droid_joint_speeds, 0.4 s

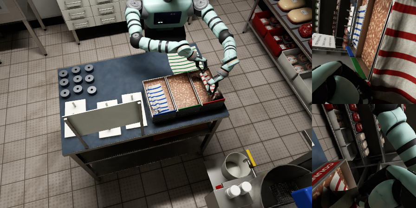R joints 105 24 -64 72 104 -56 -23, 595 167 978, 46 18 -87, -16 98 12, 0, tips 16 37 102, 17 49 104, 6 41 105. L joints 89 44 -34 52 106 -81 -48, 757 198 978, 51 9 -86, -17 98 0, 0, tips 12 -36 102, 16 -47 105, 4 -48 103. Torso joints 148. Base. Camera 1436 -189 2075, -50 4 -87, 8 100 0

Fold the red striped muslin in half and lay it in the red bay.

[-0.05, 0.08, -0.04, 0.09, -0.03, -0.05, 0.00, 1.00, 0.000, 0.000, 0.000, 0.000, 0.000, 0.000, 0.000, 0.000, 0.000, -0.05, -0.07, -0.03, 0.02, -0.09, 0.10, 0.00, 1.00, 0.000, 0.000, 0.000, 0.000, 0.000, 0.000, 0.000, 0.000, 0.000, 0.000, 0.000, 0.000, 0.000]
